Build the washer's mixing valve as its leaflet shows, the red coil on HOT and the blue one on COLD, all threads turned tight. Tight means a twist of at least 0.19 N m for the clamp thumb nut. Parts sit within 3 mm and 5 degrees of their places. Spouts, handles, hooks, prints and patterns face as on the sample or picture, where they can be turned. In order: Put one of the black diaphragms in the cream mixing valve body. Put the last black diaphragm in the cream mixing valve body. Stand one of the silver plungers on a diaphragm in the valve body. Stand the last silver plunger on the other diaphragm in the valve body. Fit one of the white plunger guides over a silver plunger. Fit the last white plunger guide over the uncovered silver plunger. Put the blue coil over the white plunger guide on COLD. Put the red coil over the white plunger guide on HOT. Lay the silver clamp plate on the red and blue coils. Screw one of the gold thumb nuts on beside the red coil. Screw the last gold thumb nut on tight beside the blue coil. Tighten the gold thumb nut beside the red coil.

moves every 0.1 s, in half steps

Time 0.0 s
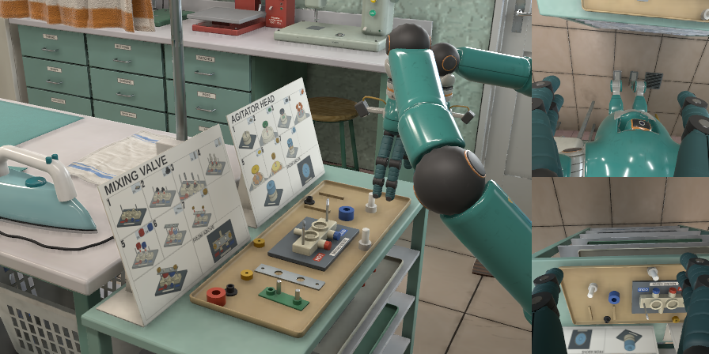C524 R597648607500600500454500411126t500425646i512574647m488574647e668609617 L560623525500600500545500589126t500575645i512426647m488426647e564594456

hold
R500494500e502490496 L502494499e494502502
R502480499e509470488 L502480499501500502500e486502508
R503462498501500502500e513446480 L503462498e483494511
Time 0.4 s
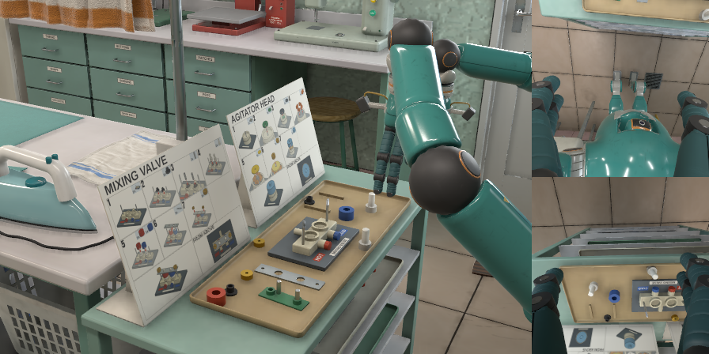C524 R597646607500600500454500411126t500425646i512574647m488574647e668606616 L561621525500600500545500589126t500575645i512426647m488426647e563594457

R503448498e513434477 L503448498501500502500e491478512
R503438498501500502500e511430474 L503440498e506458508
R502442499501500502500e509432476 L504444499e515450503
R502452499e510436477 L504452499501500502500e514454499
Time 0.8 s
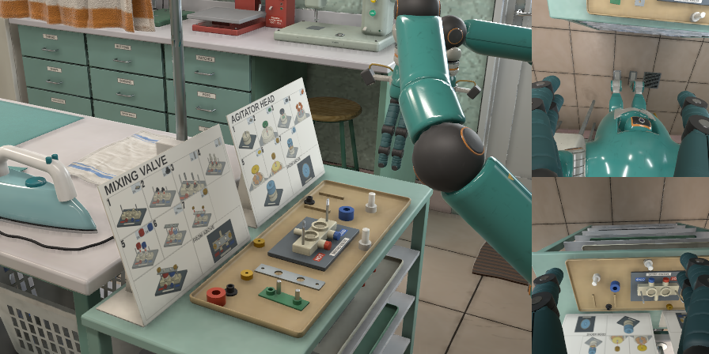C524 R597633606498600501454500411126t500425646i512574647m488574647e671592611 L562608524499600501545500589126t500575645i512426647m488426647e563587458

R500460500e509442478 L502460499e512458499
R501460502e507444480 L500460500e514458499
R500460500e506444478 L500460500e518456501
R500462500e500458487 L498462501e518458501
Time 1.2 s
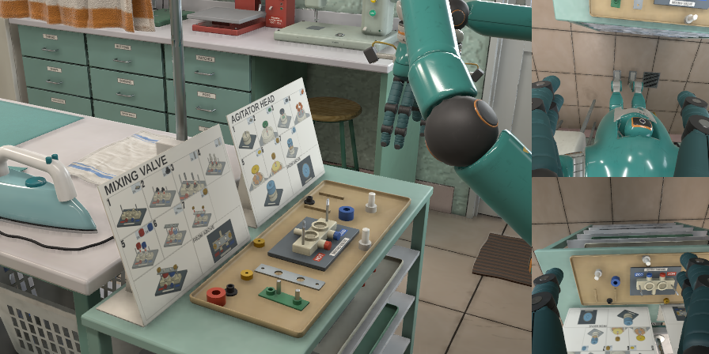C524 R598622606498600501454500411126t500425646i512574647m488574647e672579606 L562598524498600501545500589126t500575645i512426647m488426647e567577458

R497472500e492482503 L497472502499500498500e518468504
R494492505499500498500e487502513 L491490504498500497500e514476505
R492508506498500497500e485512514 L488506507498500497500e506492505
Re492512509 L491508504
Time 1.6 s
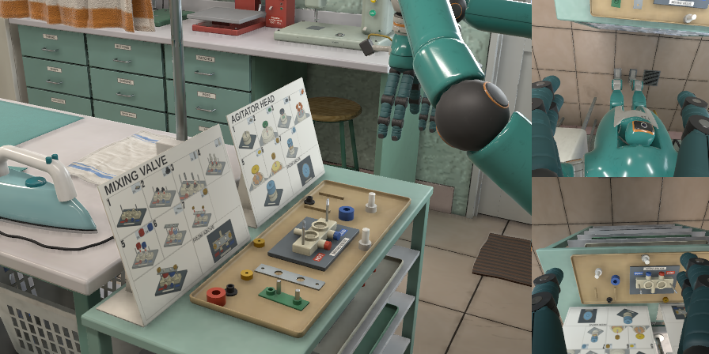C524 R597620607499600500454500411126t500425646i512574647m488574647e670578607 L561596525500600500545500589126t500575645i512426647m488426647e570572459

R498506501
R500502500
L506488498
L505498496500496500500t500495500i500505500m500505500e507490492
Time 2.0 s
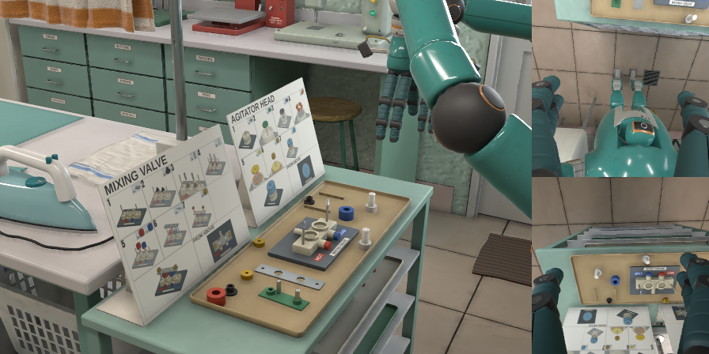C524 R596621607500600500454500411126t500425646i512574647m488574647e670579608 L560596525500600500545500589126t500575645i512426647m488426647e569573459

L500518487500482500500t500488500i500512500m500512500e506488468
L497538472501466502500t500488500i500512500m500512500e504482449
L490566454500456500500t500490500i500511500m500511500e494498426
L489582440500450500500t500493500i500511500m500511500e487512417
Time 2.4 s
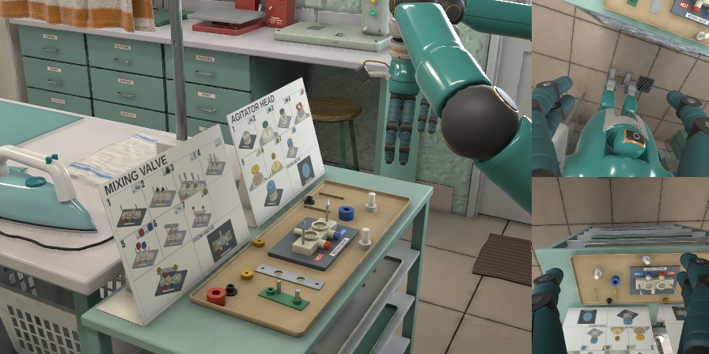C524 R596621607500600500454500411126t500425646i512574647m488574647e670578608 L559605519500600500525500597106t500562646i512439647m488439647e569571449

L487594434500446500500t500495500i500511500m500511500e483524415
L487598434500442500500t500495500i500511500m500511500e487528417
L487596434500440500500t500494500i500511500m500511500e492528423
L489592436501440502500t500492500i500511500m500511500e496532425
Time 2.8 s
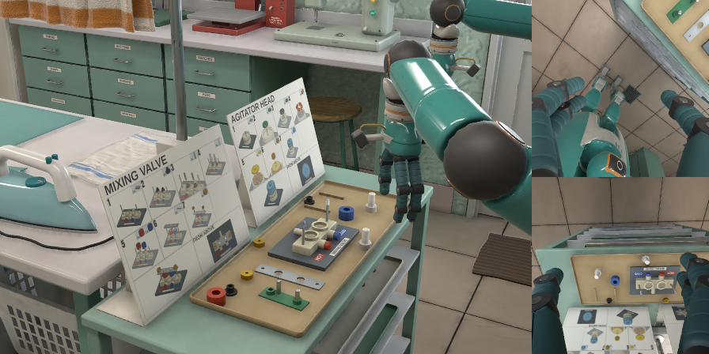C524 R596621607500600500454500411126t500425646i512574647m488574647e670578608 L556628503500600499477501597083t500554646i512454647m488454647e567577431

L489594436501440502500t500492500i500511500m500511500e495538428
L487596434500442500500t500491500i500512500m500512500
L487594434500444500500t500491500i500512500m500512500
L488588439500448500500t500491500i500512500m500512500
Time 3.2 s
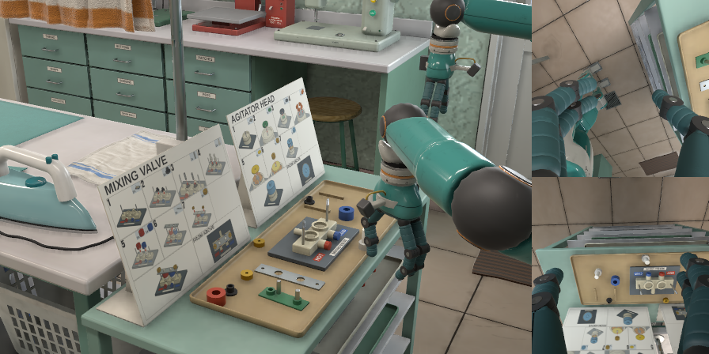C524 R596621607500600500454500411126t500425646i512574647m488574647e670579608 L554646491500600500443500582062t500545646i512466647m488466647e566585417

L492568453500454500500t500491500i500513500m500513500
L496546468501464502500t500489500i500506500m500506500
L498522484500480503500t500488500i500506500m500506500
Lt500487500
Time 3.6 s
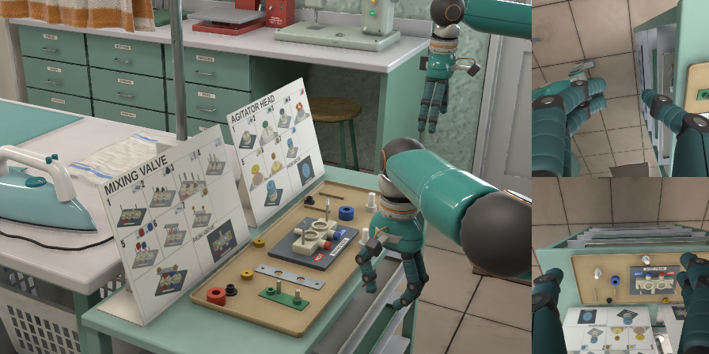C524 R597621607500600500454500411126t500425646i512574647m488574647e670579608 L553657483499600500423499564037t500531646i512477647m488477647e567590410

Lt500496499i500505499m500505499
Lt500486495i500512496m500512496
Lt500495499i500503499m500503499
L500500500t500487497i500507498m500507498
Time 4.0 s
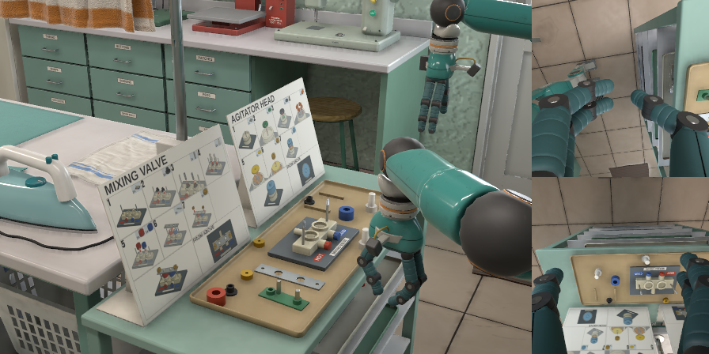C524 R597621607500600500454500411126t500425646i512574647m488574647e670579608 L553657483499600499424499564019t500520644i512485645m488485645e567589410

Lt500501501i500496501m500496501 B502499499
Lt500503502i500494502m500494502 B505495498
B511490496
Li500496501m500496501 B517484494
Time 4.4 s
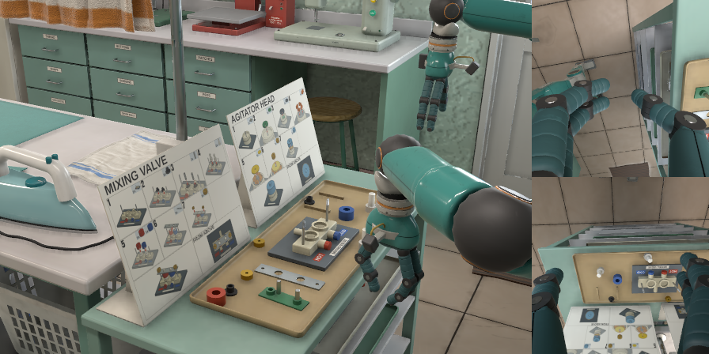C524 R596621611500600500453500412126t500425646i512574647m488574647e669579610 L552657487499600500424499565025t500521645i512480647m488480647e566590413

B522479491
B527475489
B531472488
B534469487
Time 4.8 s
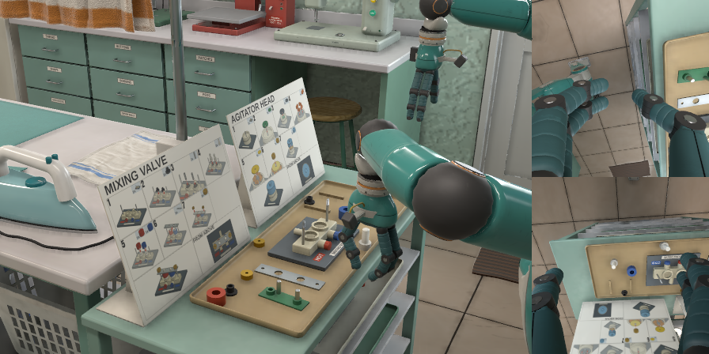C524 R595621626500600500451500413126t500425646i512574647m488574647e668579625 L547657504499600500426499567026t500522646i512479647m488479647e558590431

B536466485
B538464484
B540463484
B540462484
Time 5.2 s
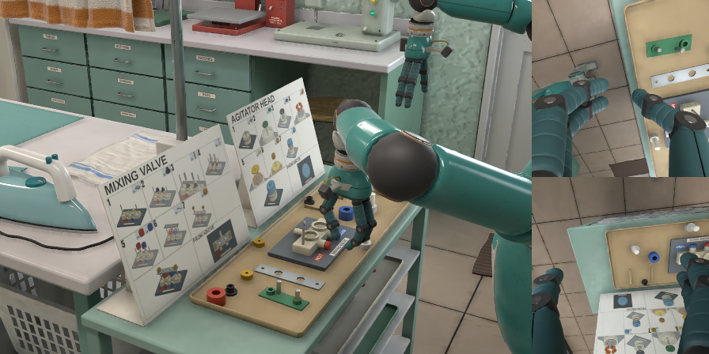C524 R593621654500600500446500416126t500425646i512574647m488574647e666579645 L539657535499600500430499571026t500522646i512479647m488479647e548590457

B540462484
B539463484
B538465485
B535468486
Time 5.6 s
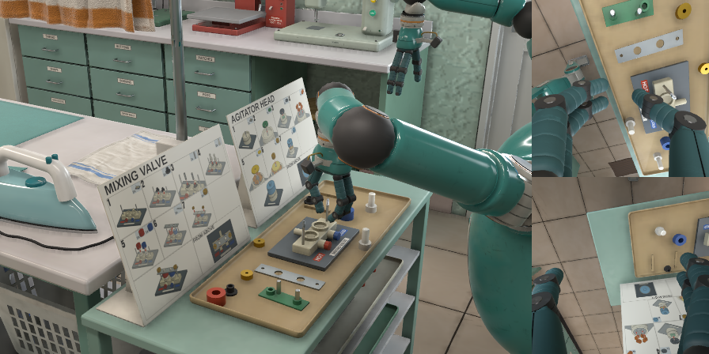C524 R593621679500600500443500418126t500425646i512574647m488574647e666579667 L534657562499600499433500574026t500522646i512479647m488479647e539589485

B531471488
B527474489
B523478491
B519483492
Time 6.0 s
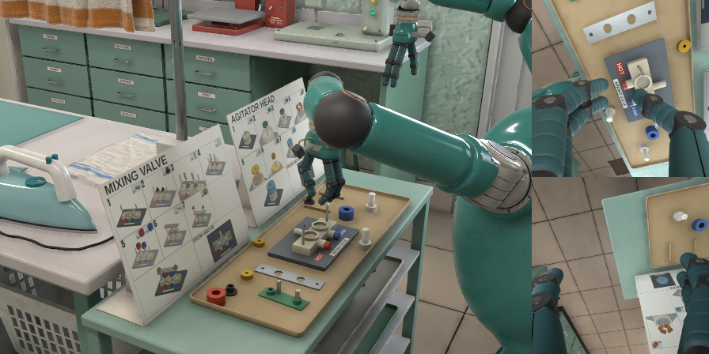C524 R594621696500600500440500420126t500425646i512574647m488574647e666579683 L531657581499600499435500576026t500522646i512479647m488479647e533589505

B513488495
B508494497
hold
hold
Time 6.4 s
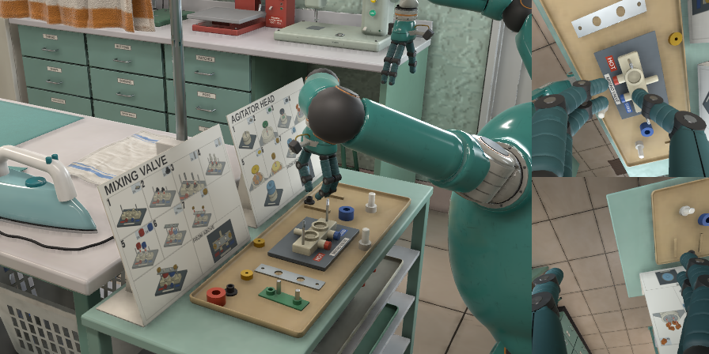C524 R594621700500600500439500420126t500425646i512574647m488574647e666579688 L530657585499600500436500577026t500522646i512479647m488479647e531589511

hold
hold
hold
hold
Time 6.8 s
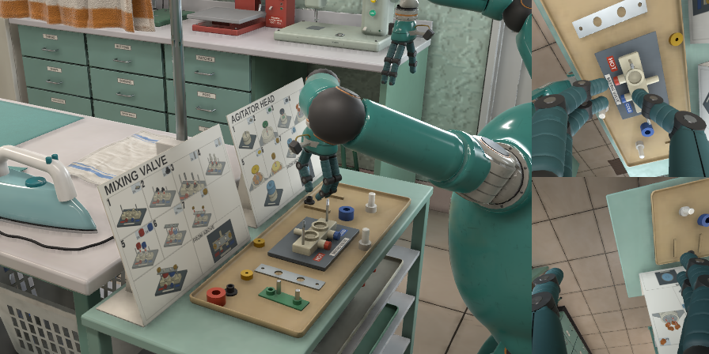C524 R594621699500600500439500420126t500425646i512574647m488574647e666579687 L530657585499600500436500577026t500522646i512479647m488479647e531589511

hold
hold
E513506
E540518
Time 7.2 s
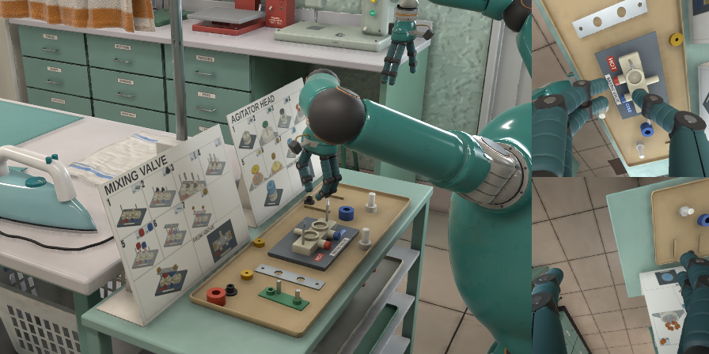C524 R594621699500600500439500420126t500425646i512574647m488574647e666579688 L530657585499600500436499577026t500522646i512479647m488479647e531589511

E575534
E607548
E626557
E631559
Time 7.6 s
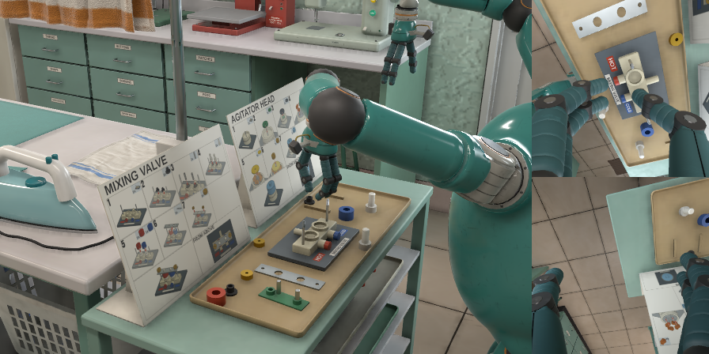C524 R594621699500600500439500420126t500425646i512574647m488574647e666579688 L530657585499600500436499577026t500522646i512479647m488479647e531589511

E619553
E591541
E554525
hold
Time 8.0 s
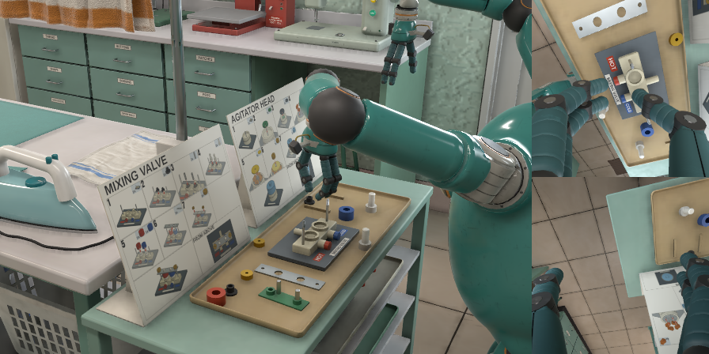C524 R594621699500600500439500420126t500425646i512574647m488574647e666579688 L530657585499600500436499577026t500522646i512479647m488479647e531589511

hold
hold
hold
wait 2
L484510487
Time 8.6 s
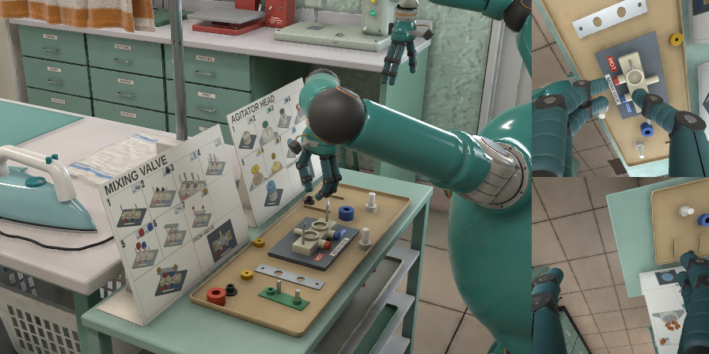C524 R594621699500600500439500420126t500425646i512574647m488574647e666579688 L530657585499600500436499577026t500522646i512479647m488479647e531589511

L465522473498498498500
L441536454
L420548439498498498500
L410556429498498498500
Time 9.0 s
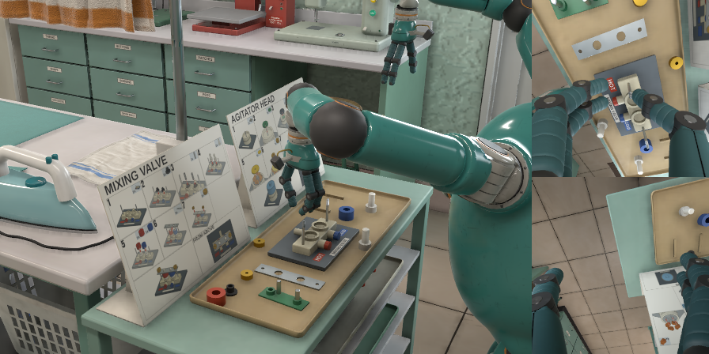C524 R594621699500600500439500420126t500425646i512574647m488574647e666579688 L518665576500600499435501576026t500522646i512479647m488479647e531595504

L406558427498498498500
L406556429498498498500e503520476
L406556429498496498500e502518488
L408556431e496518496
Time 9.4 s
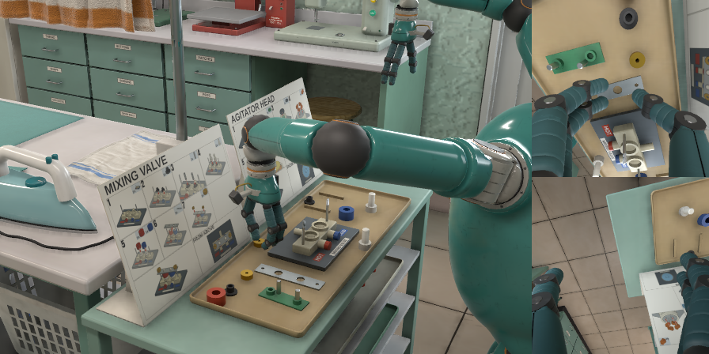C524 R594621699500600500439500420126t500425646i512574647m488574647e666579688 L501675562503600497434504575026t500522646i512479647m488479647e532600499

L416556433498498500500e492522502
L443550454
L471544477498500500500
L490524494
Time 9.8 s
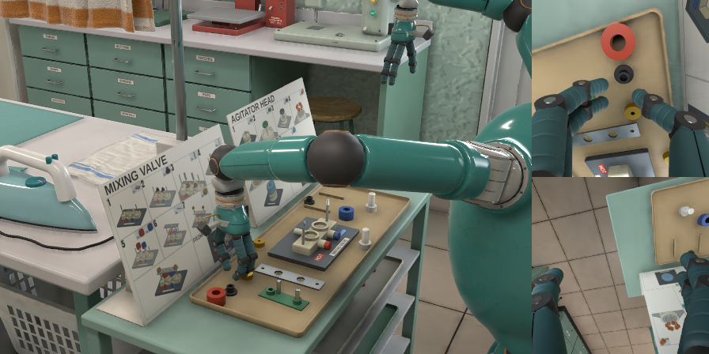C524 R594621699500600500439500420126t500425646i512574647m488574647e666579688 L486687550504600496433505574026t500522646i512479647m488479647e530604499

L498508500
hold
hold
L496510500
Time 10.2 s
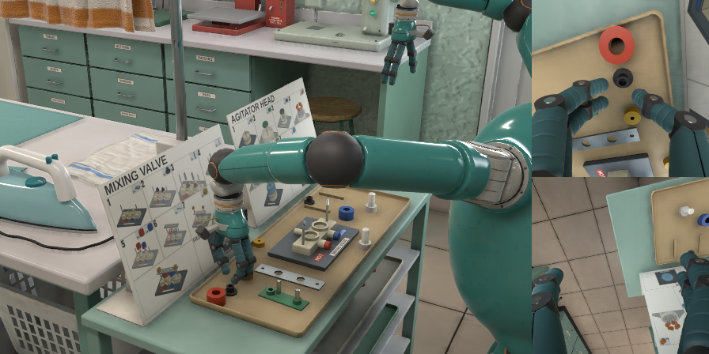C524 R594621699500600500439500420126t500425646i512574647m488574647e666579688 L485689550504600496433505574026t500522646i512479647m488479647e530604500

L492518498
L494524498
L496524500
L498524500
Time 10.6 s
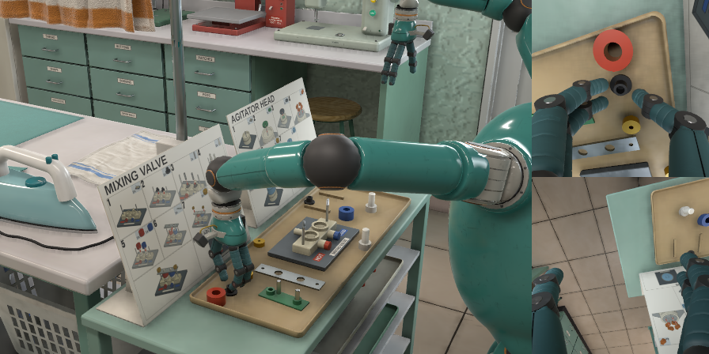C524 R594621699500600500439500420126t500425646i512574647m488574647e666579688 L484694550504600496433505574026t500522646i512479647m488479647e529606501

L498520500
L500512500
L500504500502500500500
hold
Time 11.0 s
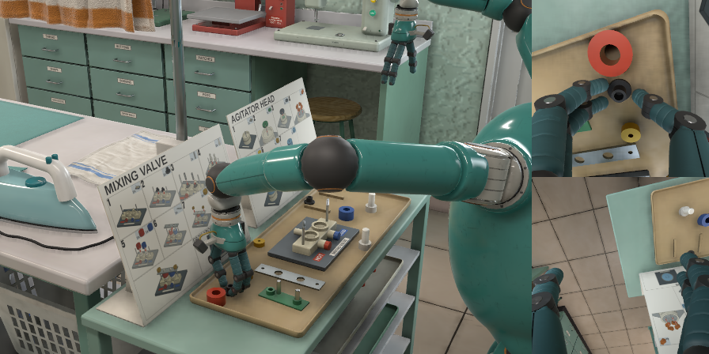C524 R594621699500600500439500420126t500425646i512574647m488574647e666579688 L484697550504600496433505574026t500522646i512479647m488479647e528607502

hold
Lt500495500i500504500m500504500
Li500505500m500505500
Lt500494500i500505500m500505500
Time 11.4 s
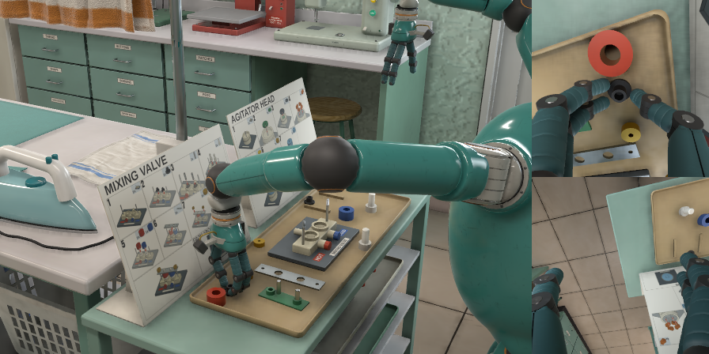C524 R594621699500600500439500420126t500425646i512574647m488574647e666579688 L484696550504600497433505574020t500519646i512481647m488481647e528607501

Lt500494500i500505500m500505500
Lt500495500i500505500m500505500
Lt500494500i500505500m500505500
Lt500494500i500505500m500505500
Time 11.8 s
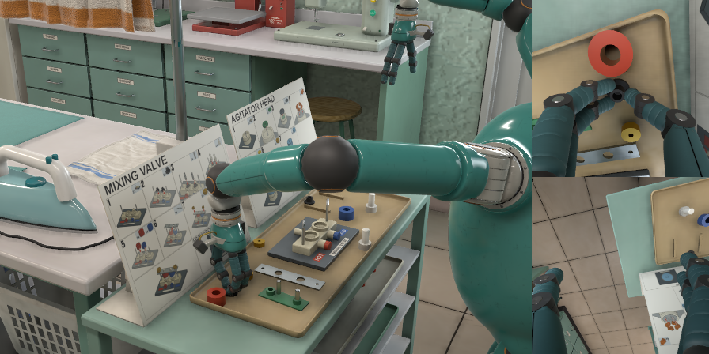C524 R594621699500600500439500420126t500425646i512574647m488574647e666579688 L484696550504600497433505574009t500513646i512487647m488487647e528607501

Lt500499500i500505500m500505500
Lt500497498i500502499m500503499
Lt500494497i500504498m500504498
L500498500
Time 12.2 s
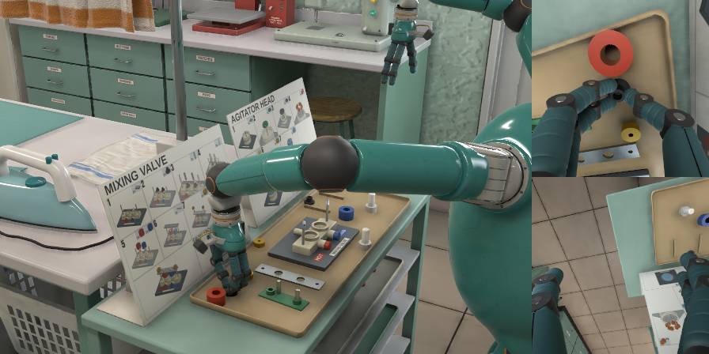C524 R594621699500600500439500420126t500425646i512574647m488574647e666579688 L484696550504600497433505574006t500512646i512488647m488488647e528607501

L502482502t500492497i500505498m500505498
L508464508
L527450529
L550446552
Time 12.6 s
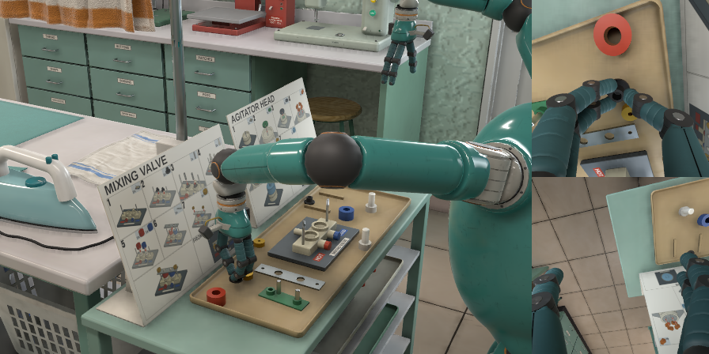C524 R594621699500600500439500420126t500425646i512574647m488574647e666579688 L488688554503600497433504574006t500511646i512488647m488488647e529605500

L566448568
L574450576e499472520
L576452578
L577452581500502500500
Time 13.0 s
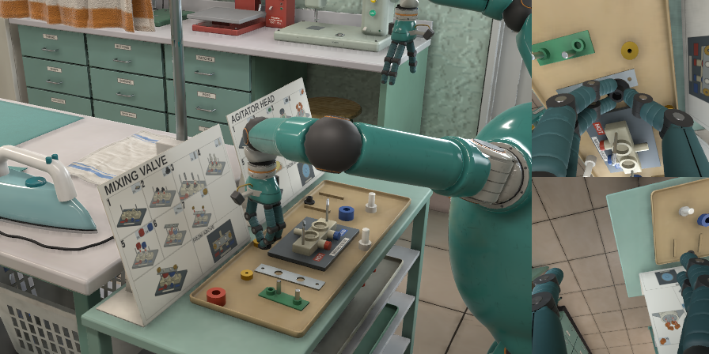C524 R594621699500600500439500420126t500425646i512574647m488574647e666578687 L503677570503600497433504574006t500511646i512488647m488488647e529600504

L578456579
L576454578
L575458580e492472558
L574468576500502498500e494470566
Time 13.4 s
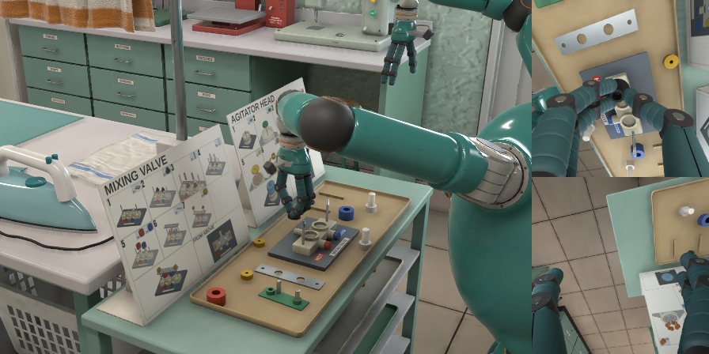C524 R594621699500600500439500420126t500425646i512574647m488574647e666578687 L520668587503600497434504575006t500511646i512488647m488488647e527595515

L562502566
L546538548
L525560527
L510568510
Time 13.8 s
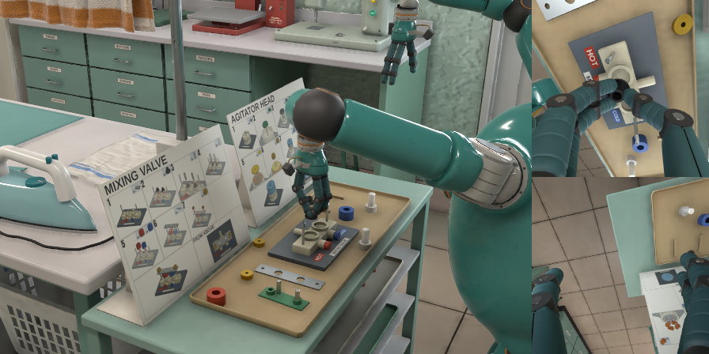C524 R594621699500600500439500420126t500425646i512574647m488574647e666579688 L528675596503600496434505575006t500511646i512488647m488488647e525594526

L502560502502502500500
L500546502
L500526500
hold
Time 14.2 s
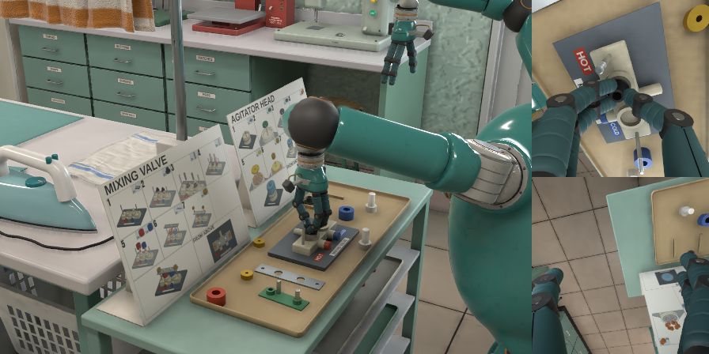C524 R594621699500600500439500420126t500425646i512574647m488574647e666579688 L528685596503600497435504576006t500511646i512488647m488488647e523599528

hold
hold
L498504502498500498500
L496508502498500496500
L498508502
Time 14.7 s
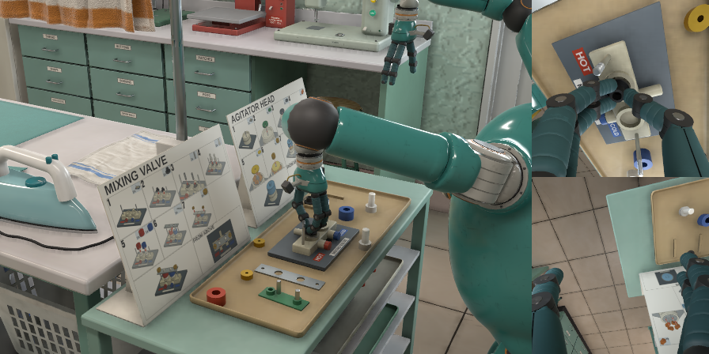C524 R594621699500600500439500420126t500425646i512574647m488574647e666579688 L528685596504600496435506576006t500511646i512488647m488488647e523600529

L500506500
L500506500
hold
hold
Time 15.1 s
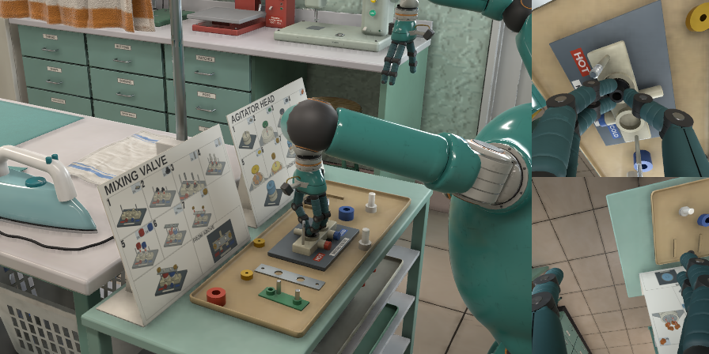C524 R594621699500600500439500420126t500425646i512574647m488574647e666579688 L528686596505600496435506576006t500511646i512488647m488488647e523600529

Lt500496499i500504499m500504499
Lt500499500i500501500m500501500
L500502500t500501500i500499500m500499500
Lt500502500i500498500m500498500
Lt500503500i500497500m500496500
Lt500504500i500495500m500495500
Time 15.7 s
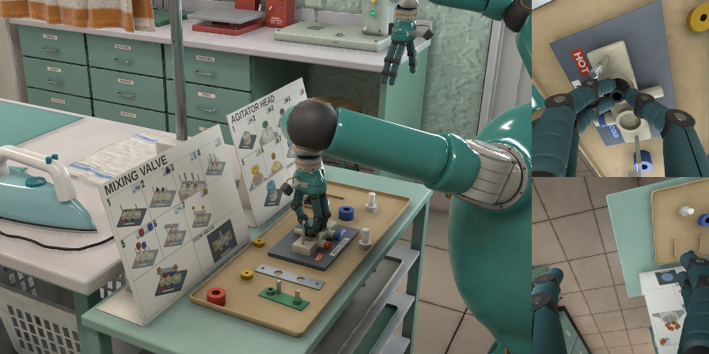C524 R594621699500600500439500420126t500425646i512574647m488574647e666579688 L528687596505600496435506576010t500513646i512487647m488486647e523600529

Lt500507500i500492500m500492500
R500500500 Li500492500
hold
Li500499500m500500499
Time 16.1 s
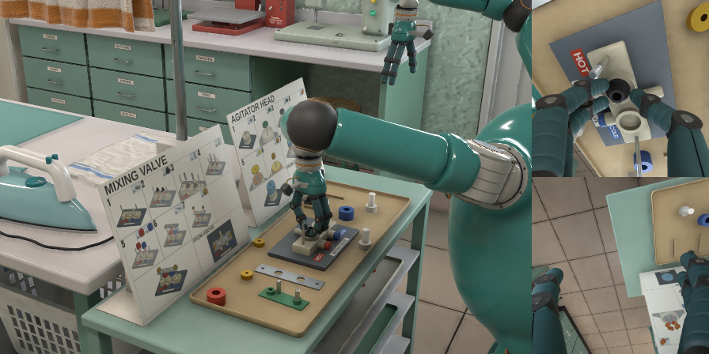C524 R594621699500600500439500420126t500425646i512574647m488574647e666579688 L528687596505600496435506576024t500520646i512479647m488479647e523600529

L500498500i500502500m500502500
L500486500m500502500
L500476498
L508476490502500504500
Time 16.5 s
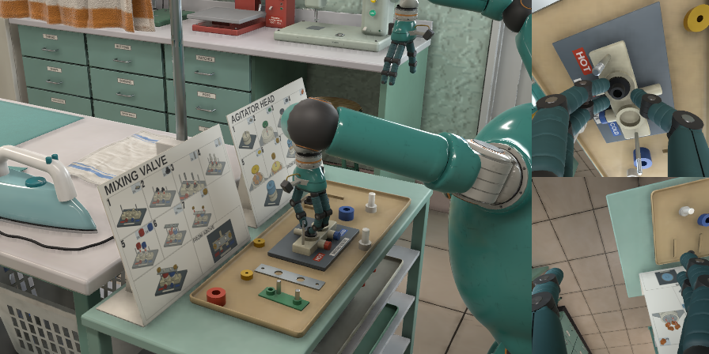C524 R594621699500600500439500420126t500425646i512574647m488574647e666579688 L528684596505600496435506576023t500520646i512480647m488481647e523599528

L517484481504500506500
L519498479504500504500
L515510482504500504500e505496482
L508516488e502500492
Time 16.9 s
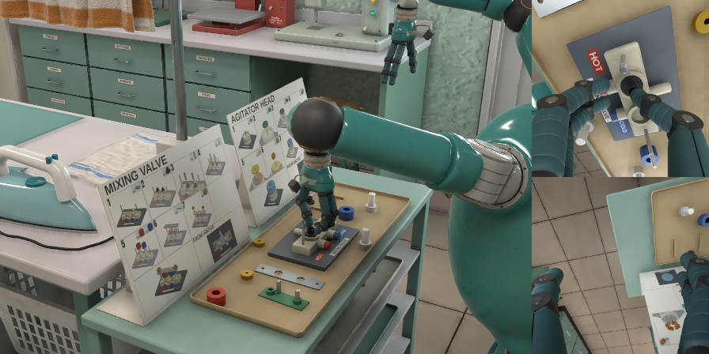C524 R594621699500600500439500420126t500425646i512574647m488574647e666579688 L531683592501600499435501576022t500520646i512481647m488481647e524598523

L504518496500500500500e500500502
L504522496t500500499e496508504
L506522494e496510504
L506518492t500498499
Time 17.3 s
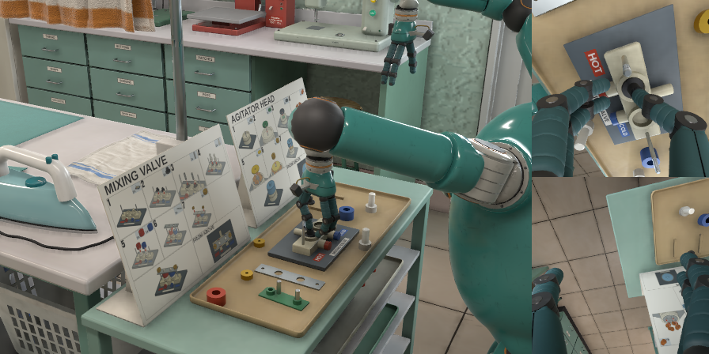C524 R594621699500600500439500420126t500425646i512574647m488574647e666579688 L532685592500600500435499576024t500522645i512481647m488481647e524598523

Lt500497500
hold
Lt500496501
Lt500495501
